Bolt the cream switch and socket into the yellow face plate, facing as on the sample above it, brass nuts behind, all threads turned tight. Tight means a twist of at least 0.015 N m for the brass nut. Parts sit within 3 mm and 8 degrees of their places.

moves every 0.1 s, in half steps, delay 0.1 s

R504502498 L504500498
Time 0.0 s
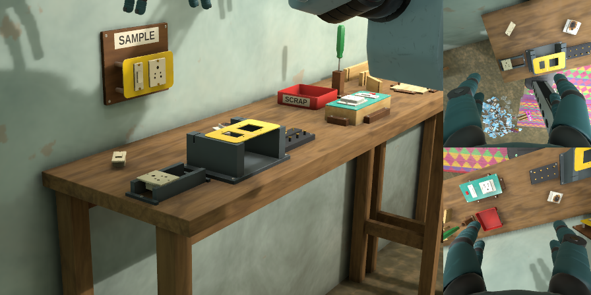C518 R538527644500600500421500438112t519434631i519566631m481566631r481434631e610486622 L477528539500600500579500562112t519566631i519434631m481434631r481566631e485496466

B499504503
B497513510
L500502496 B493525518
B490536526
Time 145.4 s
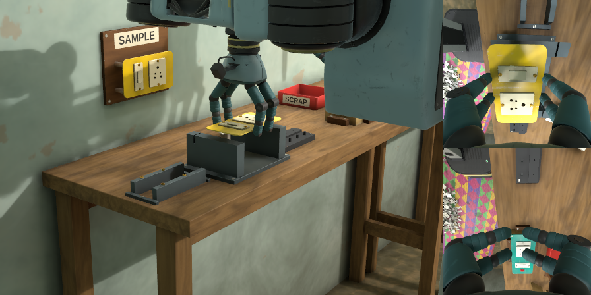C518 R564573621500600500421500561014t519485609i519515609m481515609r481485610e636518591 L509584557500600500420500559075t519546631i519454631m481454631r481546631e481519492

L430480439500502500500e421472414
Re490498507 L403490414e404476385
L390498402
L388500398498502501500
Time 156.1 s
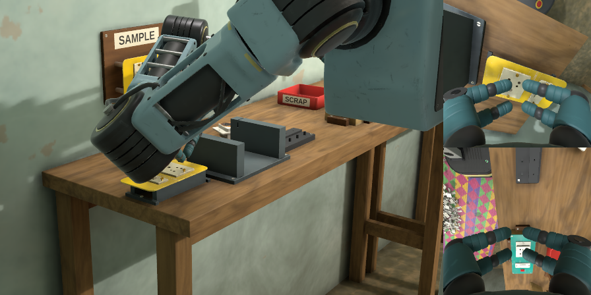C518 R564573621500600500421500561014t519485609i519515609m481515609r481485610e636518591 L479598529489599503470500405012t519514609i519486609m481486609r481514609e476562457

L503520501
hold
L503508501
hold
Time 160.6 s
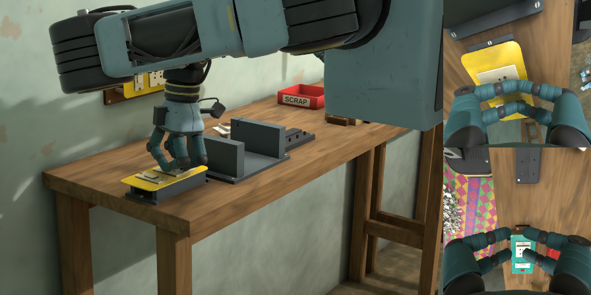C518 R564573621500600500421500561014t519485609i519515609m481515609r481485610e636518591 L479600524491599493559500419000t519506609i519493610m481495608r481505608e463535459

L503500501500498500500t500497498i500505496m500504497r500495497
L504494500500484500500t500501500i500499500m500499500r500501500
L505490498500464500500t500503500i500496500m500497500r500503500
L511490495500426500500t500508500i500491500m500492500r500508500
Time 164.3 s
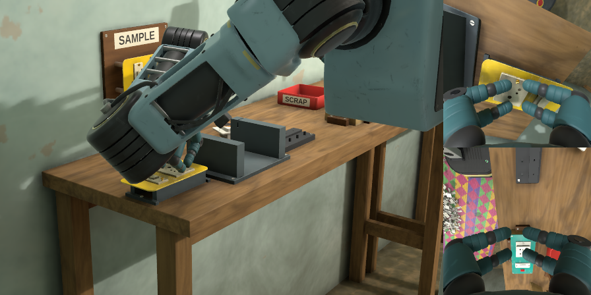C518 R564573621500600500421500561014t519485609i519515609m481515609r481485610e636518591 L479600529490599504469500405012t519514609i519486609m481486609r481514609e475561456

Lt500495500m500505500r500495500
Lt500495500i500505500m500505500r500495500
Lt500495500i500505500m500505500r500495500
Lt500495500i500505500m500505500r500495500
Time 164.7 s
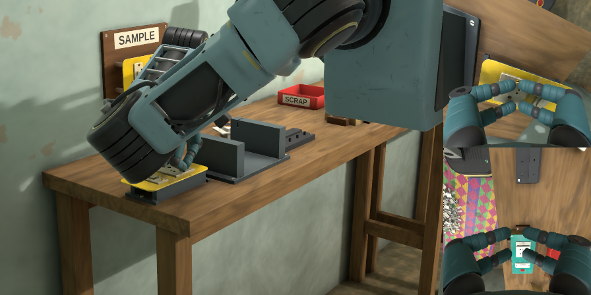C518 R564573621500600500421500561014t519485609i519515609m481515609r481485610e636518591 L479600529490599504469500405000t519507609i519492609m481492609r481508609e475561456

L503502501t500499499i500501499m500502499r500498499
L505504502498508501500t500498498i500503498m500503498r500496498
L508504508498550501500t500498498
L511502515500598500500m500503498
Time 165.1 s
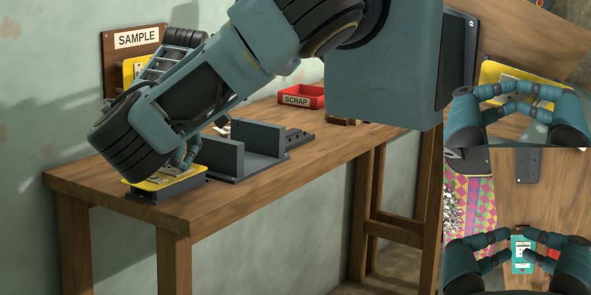C518 R564573621500600500421500561014t519485609i519515609m481515609r481485610e636518591 L479601529490599504462500407000t519506609i519493609m481494609r481506609e475560456

L516502517500634500500
L521500517500650500500t500496498i500506497m500506496r500494496
L523502514500656500500t500492494i500512491m500512490r500488490
L526502510500658500500t500488490i500517485m500517484r500483484
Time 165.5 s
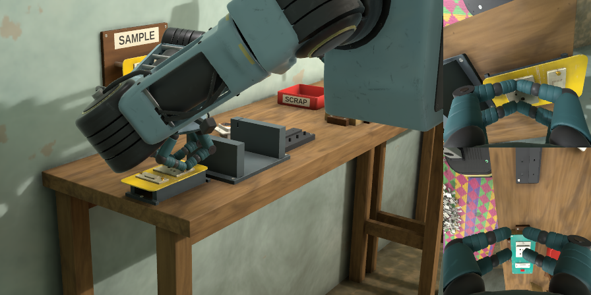C518 R564573621500600500421500561014t519485609i519515609m481515609r481485610e636518591 L482601531495599510408500460000t519506609i519493609m481494609r481505609e471556455

L528502503500660500500i500517484
L527502497500660500500
L525502491499660498500
L523502488499660498500
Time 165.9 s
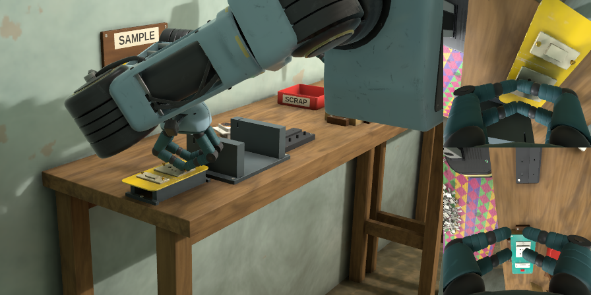C518 R564573621500600500421500561014t519485609i519515609m481515609r481485610e636518591 L486601531506599509417500556000t519505609i519494609m481495608r481505609e468551455

L519502483499660498500
L515502480499660498500
L510502478499660498500
L505502476500660500500
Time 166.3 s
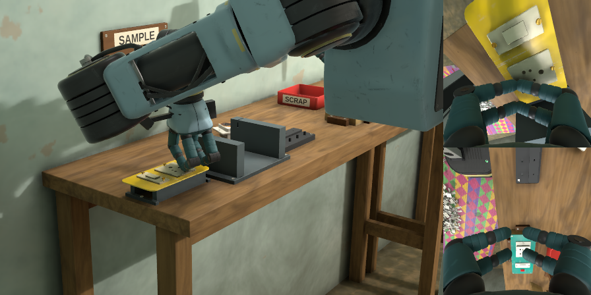C518 R564573621500600500421500561014t519485609i519515609m481515609r481485610e636518591 L488601528511599502480501598000t519505609i519494609m481495608r481505609e466547456

L499502477501660497500
L493502479499660498500
L488502481499660498500
L484502483500660500500
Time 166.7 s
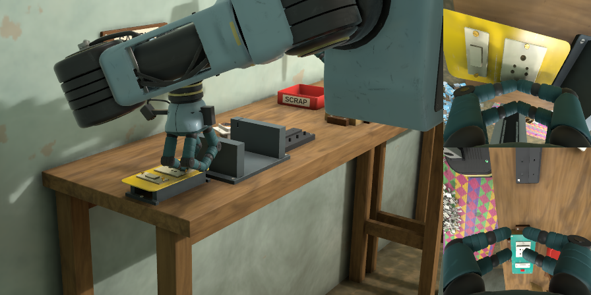C518 R564573621500600500421500561014t519485609i519515609m481515609r481485610e636518591 L487601523508599492572500570000t519505609i519494609m481495608r481505609e465543458

L482502488500660500500
L479502492500660500500
L478502499498660501500
L476500506498660501500
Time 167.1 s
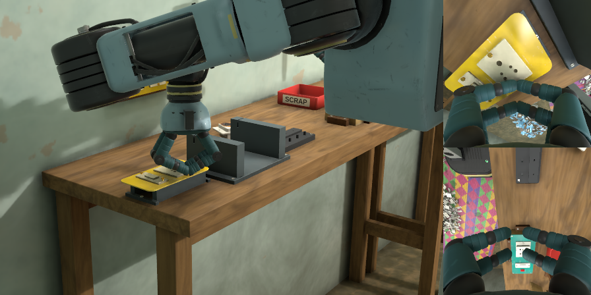C518 R564573621500600500421500561014t519485609i519515609m481515609r481485610e636518591 L483601522498599489599500488000t519505609i519494609m481495608r481505609e464538459

L479500511498660501500
L482502514497652499500
L488502512498612501500
L494502507500564500500
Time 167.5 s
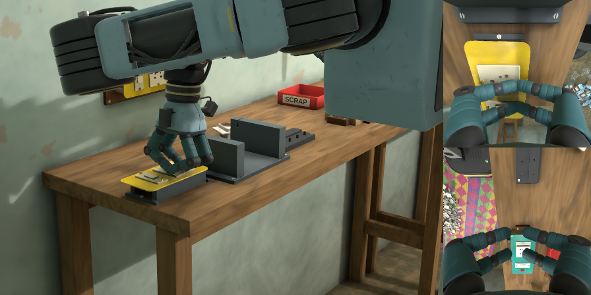C518 R564573621500600500421500561014t519485609i519515609m481515609r481485610e636518591 L480601524491599492568500426000t519505609i519494609m481495608r481505609e463535460

hold
hold
hold
hold
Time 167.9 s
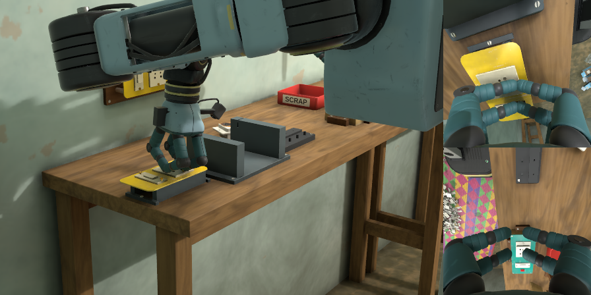C518 R564573621500600500421500561014t519485609i519515609m481515609r481485610e636518591 L479601524491599494558500419000t519505609i519494609m481495608r481505609e463534459

hold
hold
hold
hold
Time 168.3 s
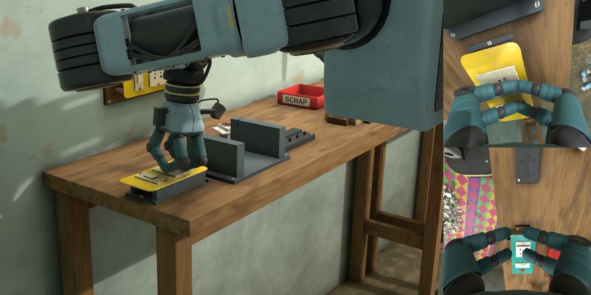C518 R564573621500600500421500561014t519485609i519515609m481515609r481485610e636518591 L479601524491599494559500419000t519505609i519494609m481495608r481505609e463534459

hold
hold
hold
Lt500490491i500516486m500514487r500485486
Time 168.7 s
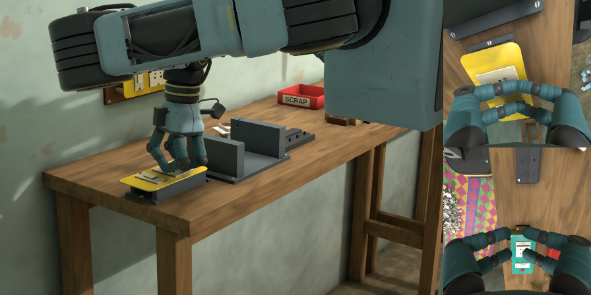C518 R564573621500600500421500561014t519485609i519515609m481515609r481485610e636518591 L479601524491599494559500419000t519505609i519494609m481495608r481505609e463534459

L503500501t500495496i500508494m500507494r500493494
Lt500501500i500499500m500499500r500501500
Lt500503500i500497500m500497500r500503500
Lt500509500i500491500m500492500r500509500
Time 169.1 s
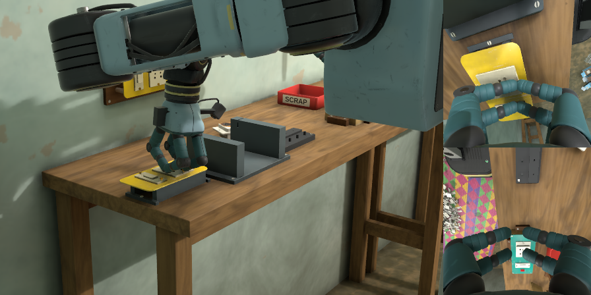C518 R564573621500600500421500561014t519485609i519515609m481515609r481485610e636518591 L479600524491599494559500419000t519507609i519493609m481493609r481507609e463534459

Li500493500
Lm500494500
hold
hold
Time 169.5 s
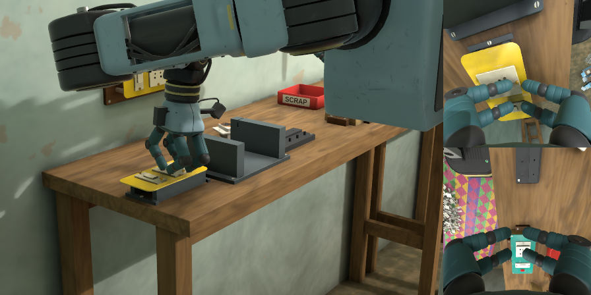C518 R564573621500600500421500561014t519485609i519515609m481515609r481485610e636518591 L479600524491599494559500419012t519514609i519486609m481486609r481514609e463534459

L503496501500488500500
L506490499500472500500
L511488495500438500500
L516488491500400500500
L518488492500370500500
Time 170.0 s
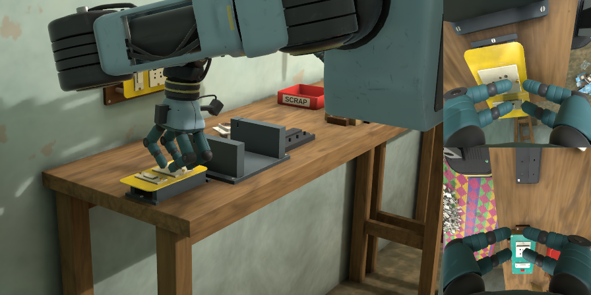C518 R564573621500600500421500561014t519485609i519515609m481515609r481485610e636518591 L480599523492599492574500433013t519515609i519486609m481486609r481515609e463534459

L519490498500354500500
L518494505498346501500
L517498510498344501500
L514500516500344500500
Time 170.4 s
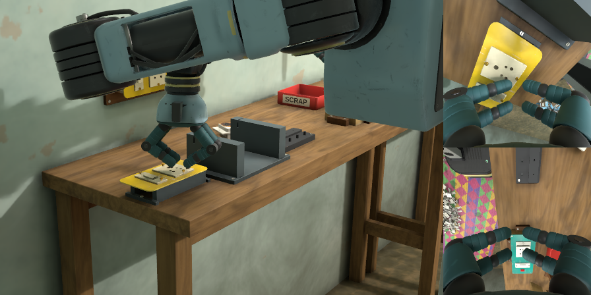C518 R564573621500600500421500561014t519485609i519515609m481515609r481485610e636518591 L483597523502599489599500517013t519515609i519486609m481486609r481515609e464537459

L513502520500344500500
L509502526500344500500
L507502530500344500500e503528472
L501502532500344500500
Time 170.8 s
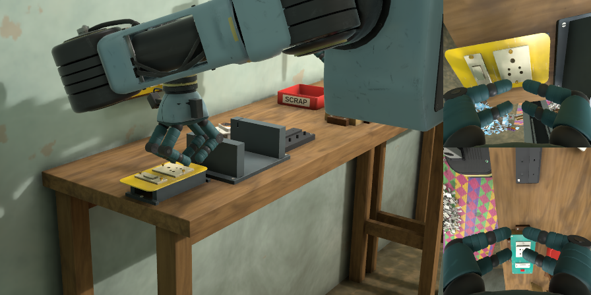C518 R564573621500600500421500561014t519485609i519515609m481515609r481485610e636518591 L485597526509599493560500580013t519515609i519486609m481486609r481515609e465541459

L497502534500346500500
L491502534500346500500
L485502535500344500500
L479502533500344500500
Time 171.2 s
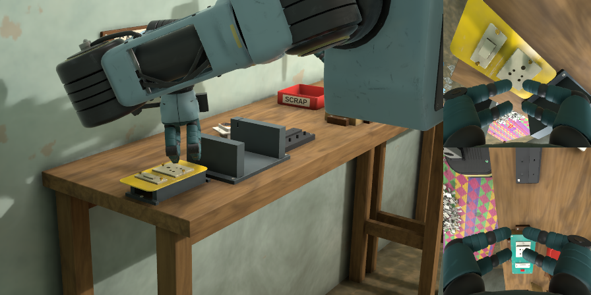C518 R564573621500600500421500561014t519485609i519515609m481515609r481485610e636518591 L484597532511599502478500598013t519515609i519486609m481486609r481515609e466545458

L476502530501344502500
L474502525501344502500
L470502522501344502500
L468502516500344500500
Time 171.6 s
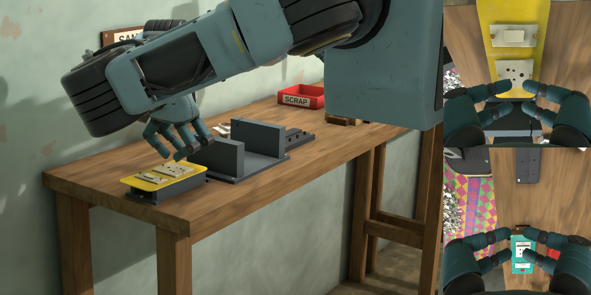C518 R564573621500600500421500561014t519485609i519515609m481515609r481485610e636518591 L479597537504599510407500536013t519515609i519486609m481486609r481515609e468548459

L466502513500344500500
L467502505500344500500
L470502500501344502500
L472502495501344502500
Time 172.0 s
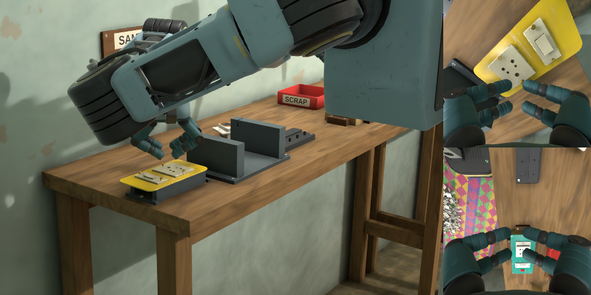C518 R564573621500600500421500561014t519485609i519515609m481515609r481485610e636518591 L473597538495599509412500453013t519515609i519486609m481486609r481515609e470551460

L474502492501346502500
L482502493501378502500
L492502497501426502500
L497502499
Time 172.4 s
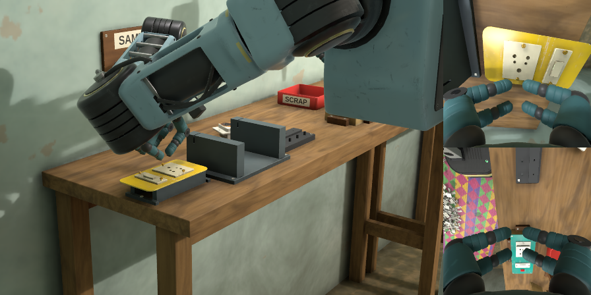C518 R564573621500600500421500561014t519485609i519515609m481515609r481485610e636518591 L469597536490599504464500407013t519515609i519486609m481486609r481515609e472554462

hold
L503502501500496500500
hold
hold
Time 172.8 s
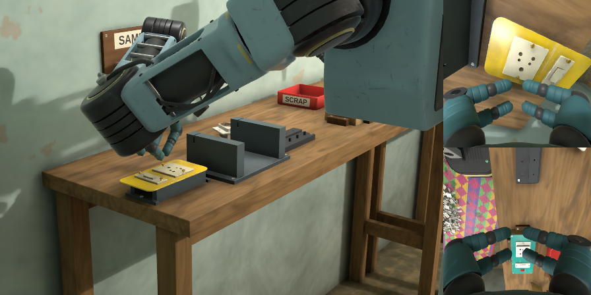C518 R564573621500600500421500561014t519485609i519515609m481515609r481485610e636518591 L469597536489599503469500405013t519515609i519486609m481486609r481515609e472554462

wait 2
L503506501
L501514502
L500516500
L503516501
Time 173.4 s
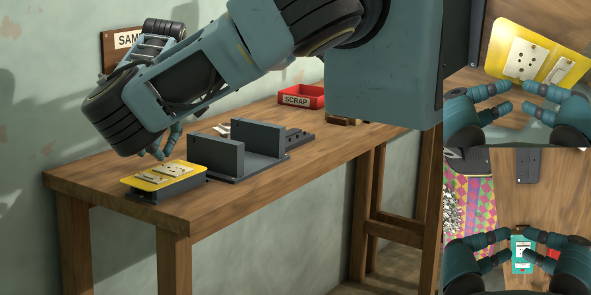C518 R564573621500600500421500561014t519485609i519515609m481515609r481485610e636518591 L469599536489599503469500405013t519515609i519486609m481486609r481515609e473554462

L503512501
hold
hold
hold
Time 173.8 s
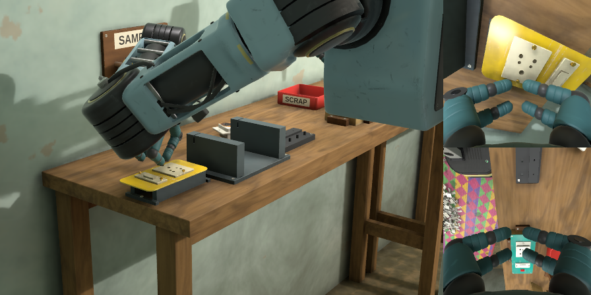C518 R564573621500600500421500561014t519485609i519515609m481515609r481485610e636518591 L469600536489599503469500405013t519515609i519486609m481486609r481515609e473555462

hold
Lt500495500i500505500m500505500r500495500
hold
Lt500495500i500505500r500495500
Lt500495500i500505500m500505500r500495500
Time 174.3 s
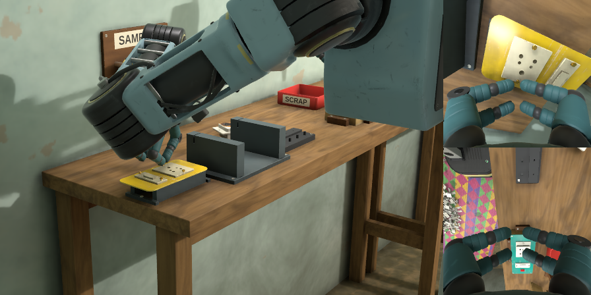C518 R564573621500600500421500561014t519485609i519515609m481515609r481485610e636518591 L469600536489599503469500405003t519510609i519490609m481490609r481510609e473555462

Lt500495500i500505500m500505500r500495500
Lt500495500i500505500r500495500
L503502501t500498499i500503499m500502499r500498499
L503502503500508500500t500497498i500504497m500504498r500496497
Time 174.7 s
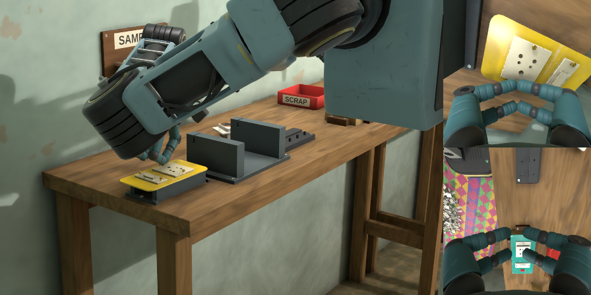C518 R564573621500600500421500561014t519485609i519515609m481515609r481485610e636518591 L469600536489599503469500405000t519506610i519493610m481493609r481507609e473555462

L506502508500550500500t500498498i500504497m500503498r500497498
L511502515500598500500
L516502517500634500500t500494496i500509493m500509494r500491494
L521502517500650500500t500490492i500515487m500514488r500485488
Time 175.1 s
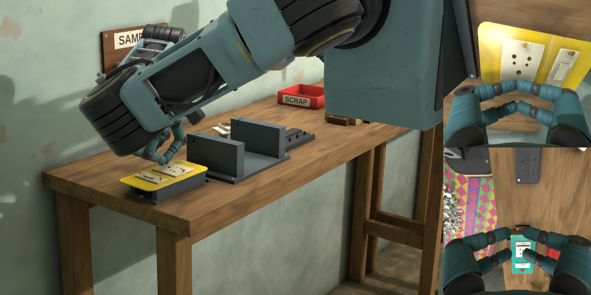C518 R564573621500600500421500561014t519485609i519515609m481515609r481485610e636518591 L470600538492599507433500426000t519506609i519494609m481494609r481506609e471553461

L523502514500656500500t500488489i500518483m500517484r500483484
L526502508500658500500m500516485
L528502503500660500500
L527502497500660500500
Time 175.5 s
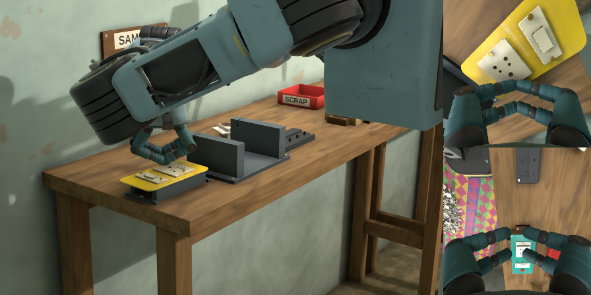C518 R564573621500600500421500561014t519485609i519515609m481515609r481485610e636518591 L474600539501599511401500515000t519505609i519494610m481495608r481505608e469549461

L525502491500660500500t500489490
L523502488500660500500
L519502483499660498500
L515502480499660498500
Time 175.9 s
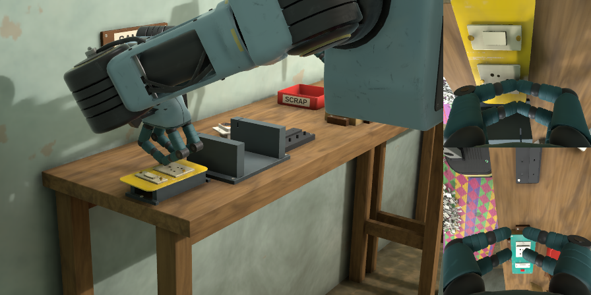C518 R564573621500600500421500561014t519485609i519515609m481515609r481485610e636518591 L478600537508599507440500580000t519505608i519493610m481495608r481505608e467545461

L510502478499660498500t500489491
L505502476500660500500
L499502477500660500500
L493502479499660498500
